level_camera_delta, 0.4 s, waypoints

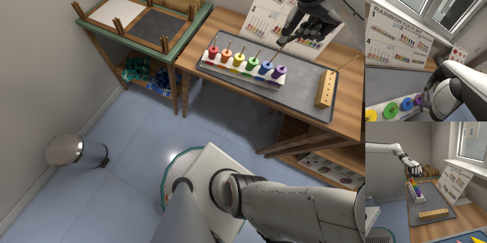R 382 345 443, 10 99 4, 92 -10 39, 0, tips 25 55 154, 26 78 156, 9 63 96, -14 58 85, -31 57 77. Base. Camera 550, 0 93 37, 100 0 0

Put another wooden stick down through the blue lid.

R499528502499500500501t500503499i500498499m500500500r500500500l501500500 B500500500
